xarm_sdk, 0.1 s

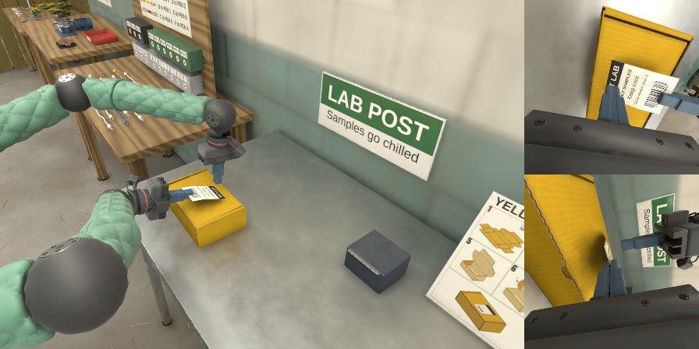R 804 129 121, 94 21 -26, 26 6 97, 0. L 900 151 131, -13 -3 -99, -97 -21 14, 0. Base. Camera 697 -721 787, 30 75 -59, 93 -38 -1
right.set_servo_cartesian([803.8, 129.2, 121.5, 105.2, 0.1, 102.4])
right.set_gripper_position(0)
left.set_servo_cartesian([900.2, 151.3, 131.1, 172.1, 0.0, -77.9])
left.set_gripper_position(0)
base.move(0.0, 0.0, 0.0)

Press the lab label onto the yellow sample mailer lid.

right.set_servo_cartesian([803.6, 130.1, 103.6, 105.1, 0.2, 102.4])
left.set_servo_cartesian([894.6, 150.5, 111.1, 172.1, 0.0, -77.9])
left.set_gripper_position(1)
base.move(0.1, 0.0, 0.0)
